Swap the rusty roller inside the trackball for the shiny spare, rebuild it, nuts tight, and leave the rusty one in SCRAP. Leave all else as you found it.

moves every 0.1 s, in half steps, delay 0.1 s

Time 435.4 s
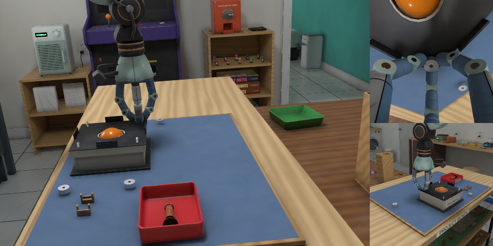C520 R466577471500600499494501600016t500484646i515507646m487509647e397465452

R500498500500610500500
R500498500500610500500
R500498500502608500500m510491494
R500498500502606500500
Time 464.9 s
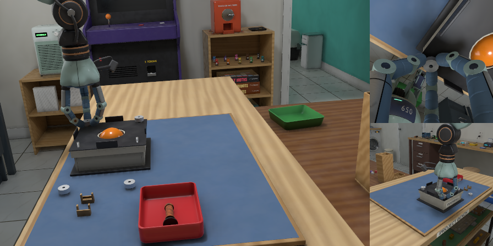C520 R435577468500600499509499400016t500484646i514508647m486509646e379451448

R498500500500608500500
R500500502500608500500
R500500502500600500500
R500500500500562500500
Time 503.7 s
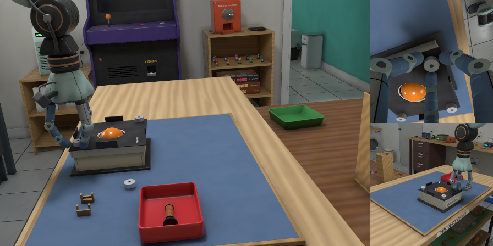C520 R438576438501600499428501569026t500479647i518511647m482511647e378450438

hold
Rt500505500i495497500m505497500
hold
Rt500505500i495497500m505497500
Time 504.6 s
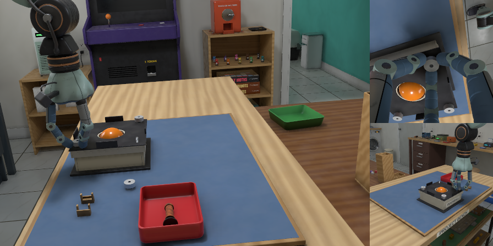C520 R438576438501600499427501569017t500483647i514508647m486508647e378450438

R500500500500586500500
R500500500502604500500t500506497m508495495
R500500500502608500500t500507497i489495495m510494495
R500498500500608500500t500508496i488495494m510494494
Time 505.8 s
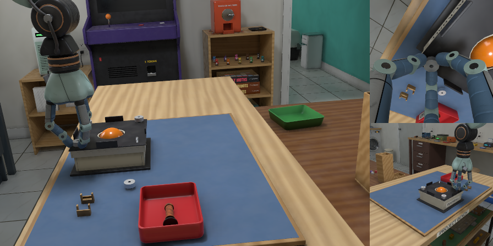C520 R438577438500600499599500511016t500484646i514507647m486508647e378450438

R500498500502608500500
R500498500500608500500
R500498500500608500500
R500498500502608498500
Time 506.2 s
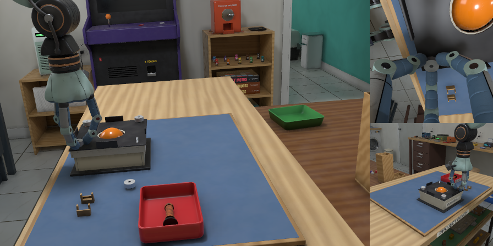C520 R438577438500600499576499435016t500484646i514507647m486508647e379450438

R500498500502608498500
R500498500500608500500i487496494m511492494
R500498500500608500500
R500498500500608500500
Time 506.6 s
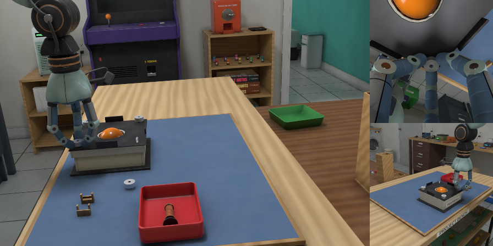C520 R438577438500600499505499400016t500484646i514508647m486508647e379450438

R500498500500608500500
R500498500500610498500
R498498500500610498500
R498498500502608500500
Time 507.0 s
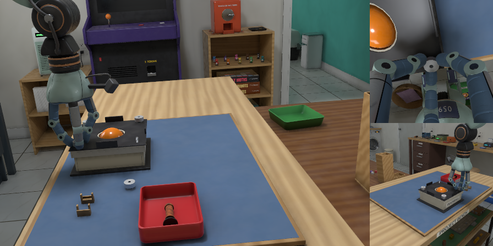C520 R438577438500600499430499428016t500484646i514508647m486508647e379450438

R500498500502600500500
R500498500500562500500
R500498500500522500500
R500498500500504500500
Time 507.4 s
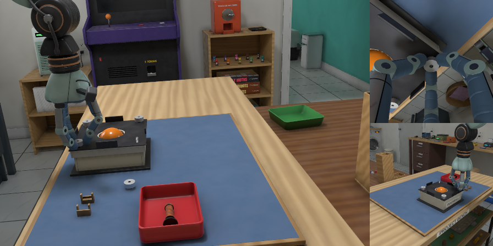C520 R438577438500600499402500479016t500484646i514508647m486508647e379450438

hold
Rt500506497i490496495m510494494
Rt500505498i491497496m508495495
hold
hold
R500496502
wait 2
R500496500500498500500t500505498i492497497m507496497
R500496500500488500500t500502499i497499499m502499499
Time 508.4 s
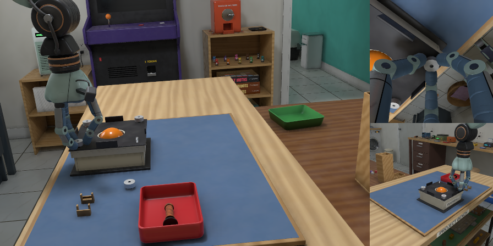C520 R438576438500600499402500479017t500484646i514508647m486508646e379450438

R500498500500452500500t500499500i501500500m499501500
R498498500500414500500t500497500i503501500m497501500
R498498500498396500500t500496500i504501500m497502500
R500500500498392500500
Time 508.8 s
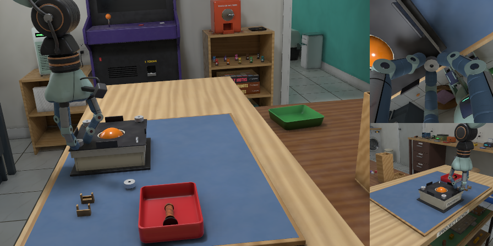C520 R438576438500600499415500447020t500482646i515509647m484509647e378450438

R500500500500392500500i503502500
R500500500500392500500i501501499
R500500500500392500500
R500500500500392502500
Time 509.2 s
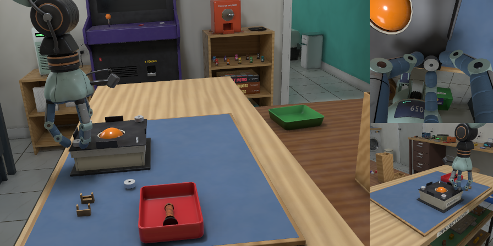C520 R438576438501600499481499402026t500479646i519511647m481510647e378450438

R500500500498392502500
R500500500498394500500
R500500500500394500500
R500500500500392500500
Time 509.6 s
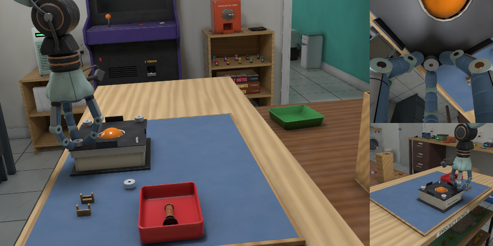C520 R438576438500600499558499419026t500479646i518511646m481510647e378450438

R500500500500390500500
R500500500498392500500
R500500500498394500500
R500500500500392502500
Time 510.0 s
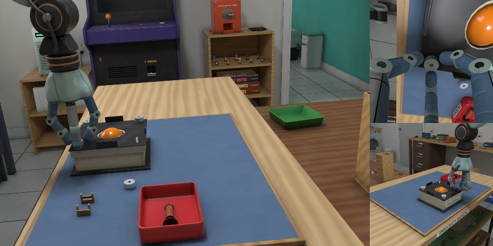C520 R438576438501600499599499487026t500479646i518511646m481510647e378450438

R500500500500392502500
R500500500498394500500
R500500500498392500500
R500500500500392500500
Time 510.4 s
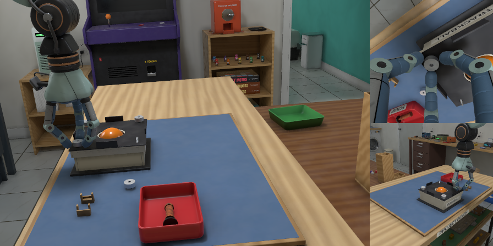C520 R438576438500600499577500563026t500479646i518511646m481510647e378450438

R500500500500392500500
R500500500498392500500
R500500500498392500500
R500500500498392500500
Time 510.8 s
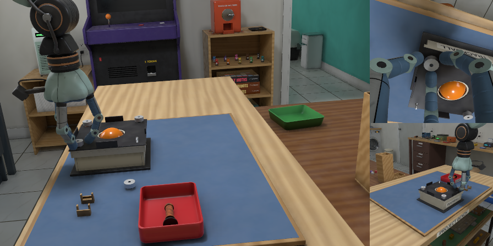C520 R438576438501600499507501600026t500479646i518511646m481510647e378450438

R500500500500392500500
R500500500500402502500
R500500500498440500500
R500500500500478500500
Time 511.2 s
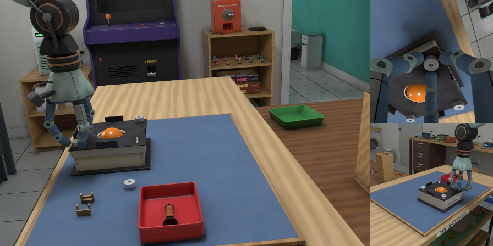C520 R438576438500600500434500575026t500479646i518511646m481510647e378450438

hold
hold
hold
hold
R500502500
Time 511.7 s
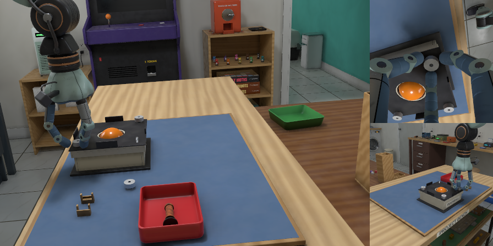C520 R438576438500600500427500568026t500479646i518511646m481510647e378450438

hold
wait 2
Rt500505500i496498500m505497500
hold
Rt500505500i496498500m505497500
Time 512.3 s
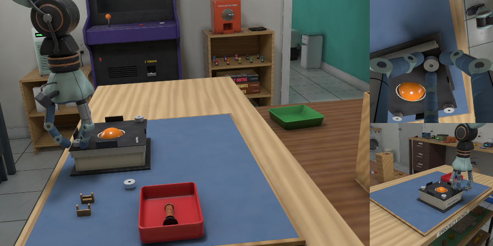C520 R438576438500600500427500568025t500480647i518510646m482510647e378450438

Rt500501500i496497500
Rt500504498i495497498m506497497
Rt500512494i486492491m516491490
Rt500519490i478487485m524486484
Rt500515492i483490489m519489488
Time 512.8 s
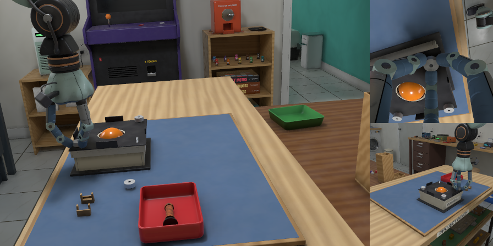C520 R438576438500600500427500568016t500484646i514508646m486508647e378450438

R500500500500524500500
R500500500500568500500t500514493i484489490
R500498500500598500500m518488489
R500498500500606500500t500515493i482489489m519487488
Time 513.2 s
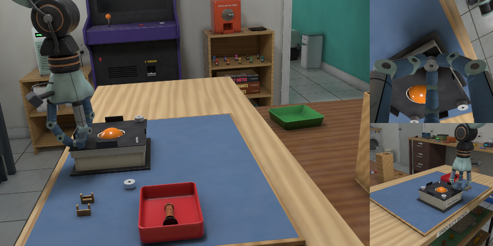C520 R438577438500600499454501589015t500485646i514508646m487509646e379450438

R500500500500608500500t500517491i480488487m521485486
R500500500500608498500t500519489i477487484m523484483
R500500500500608498500t500520488i476486483m524483482
R500498500502608500500m523483482
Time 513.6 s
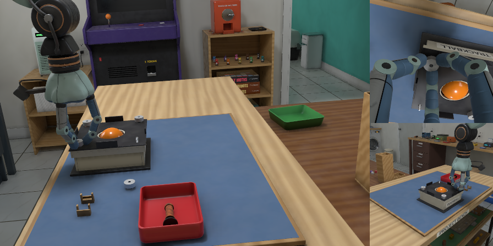C520 R438577438501600499532501595014t500485646i513508646m488508646e379450438

R500498500502610500500t500520489
R500500500502608500500
R500500500502608500500
R500498500500608500500
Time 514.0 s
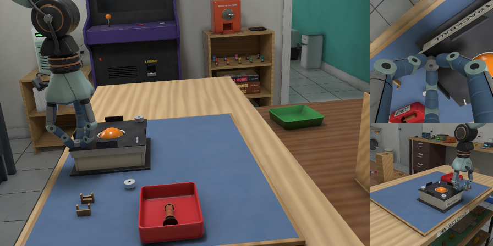C520 R438577438500600499591500541014t500485646i513508645m488508646e379450438

R500498500500606500500
R500500500500608498500
R500500500502610498500i477486484m523482483
R500498500502608500500
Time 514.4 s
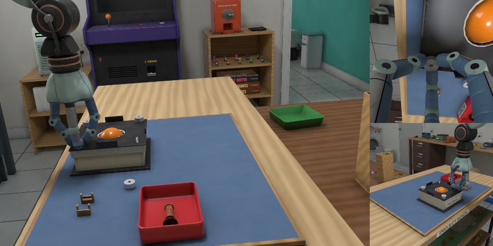C520 R438577438500600499592499461014t500485646i513508645m488508646e379450438

R500500500502608500500
R500500500500608500500
R500498500500608500500
R500500502500608498500
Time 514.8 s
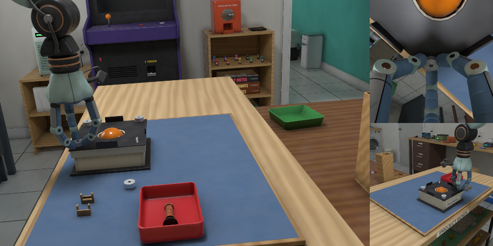C520 R438577437500600499534499406014t500485646i513508645m487508646e379450438

R500500500500608498500
R500500500500608500500m523481482
R500500500502608500500
R500500500500608498500
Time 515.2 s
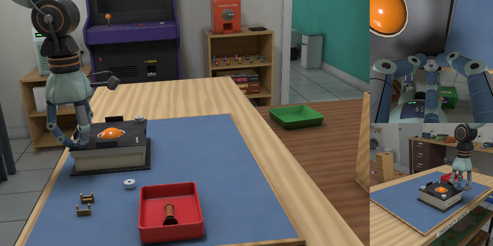C520 R438577438500600499455499411014t500485646i513508646m487508646e379450438

R502500500500608498500
R502500500500608500500
R502500500500586500500m521479483
R502500500500542500500
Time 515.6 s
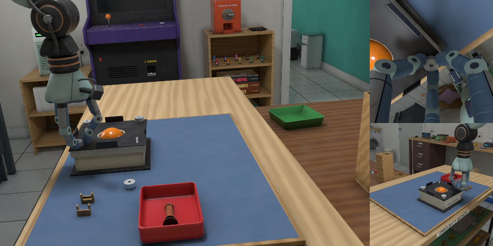C520 R438577438500600499405500469014t500484646i515506646m489510646e379450438

Ri474490484m519477483
hold
Ri473491483m518477482
Rt500511495i485495493m511490493
Rt500499500i500499500m501501500
Rt500498500i502501500m499501500
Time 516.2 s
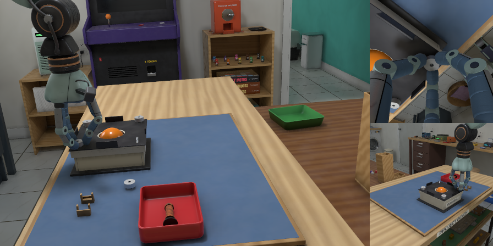C520 R438577438500600499402500479015t500484646i516505646m489509646e379450438

Rt500496500i503502500m496501500
Rt500494500i505504500m492502500
Rt500494500i504505500m491501499
Ri502504500m493500500
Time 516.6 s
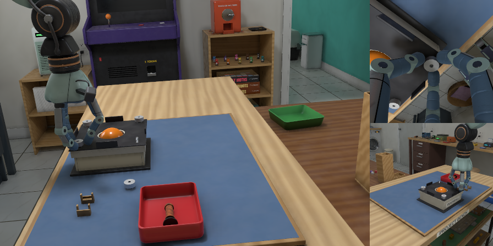C520 R438577438500600499402500479024t500480646i519507646m485512647e379450438

Rt500499500m497500500
R500492500
R500476500i500501500
R498474500
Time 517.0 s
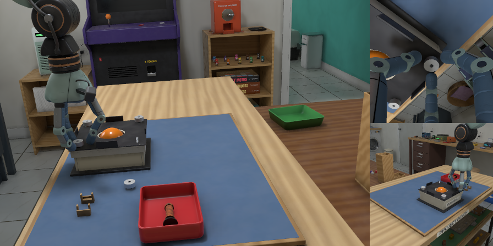C520 R438576438500600499402500479032t500476646i521511646m479512646e378450438

R498486500m500499500
hold
hold
hold
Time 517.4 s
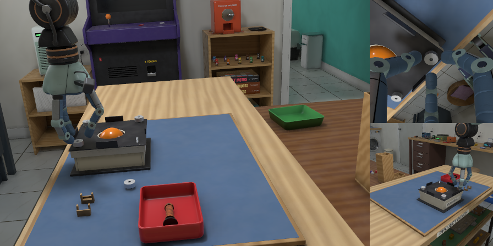C520 R438573438500600499402500479032t500476646i521512646m479512646e376449438

R502486498500496500500
R504472498500490500500
R511478493500474500500
R520490485500458500500
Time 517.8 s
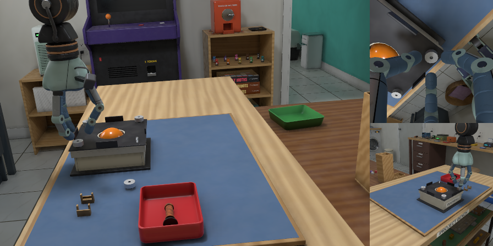C520 R438570437500600499403500476032t500476646i521512646m479512646e374448438

R524498483500450500500
R524498483500448500500
R524498483500450500500
R524500483500450500500
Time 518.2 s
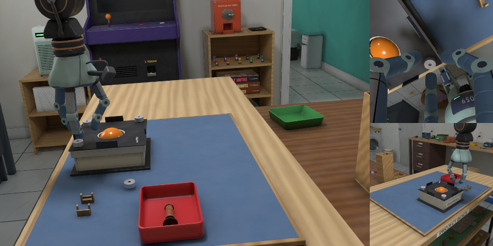C520 R443568434500600499417500444032t500476646i521512646m479512646e377449437

R524500483500448500500
R526500483500444500500
R533500478500430500500
R541500471498416498500
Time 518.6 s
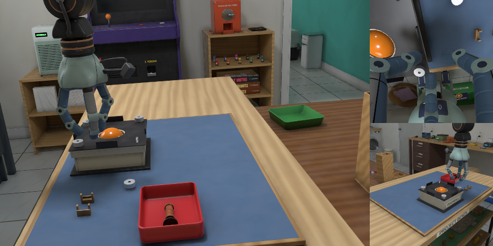C520 R448568430500600500446500416032t500476646i521512646m479512646e381451436

R544502468498406498500
R544502468500400500500
R544510468500402500500
R543518470500402500500
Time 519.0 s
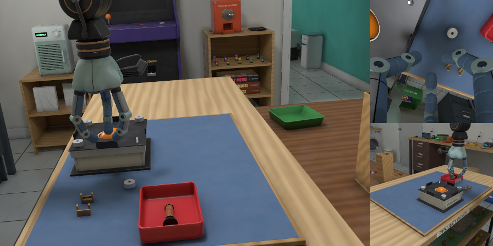C520 R458568423500600500512500401032t500476646i521512646m479512646e387456433

R535532475500400500500
R526542483498402500500
R515548490498404498500
R507550495500410498500
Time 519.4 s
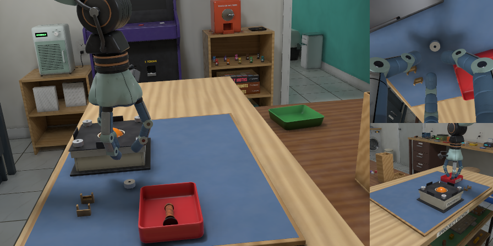C520 R466575418499600500576500436032t500476646i521512646m479512646e395463430

R502544498500436500500
R500534500500462500500
R500518500500484500500
hold
